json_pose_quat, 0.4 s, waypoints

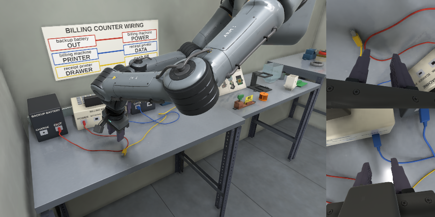R 560 11 92, 15 -26 -95, -84 -53 1, 40. L 532 199 87, 20 -31 -93, 83 -46 33, 40. Base. Camera 250 851 560, 12 -88 -46, -99 -13 -1
{"right": {"position": [0.560, 0.011, 0.092], "rotation": [0.077, 0.866, -0.476, 0.130], "gripper": 0.040}, "left": {"position": [0.532, 0.199, 0.087], "rotation": [0.187, 0.854, 0.486, 0.009], "gripper": 0.040}, "base": [0.000, 0.000, 0.000]}

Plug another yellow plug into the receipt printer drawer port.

{"right": {"position": [0.560, 0.012, 0.092]}, "left": {"position": [0.512, 0.223, 0.068], "rotation": [0.053, 0.765, 0.642, 0.000]}}
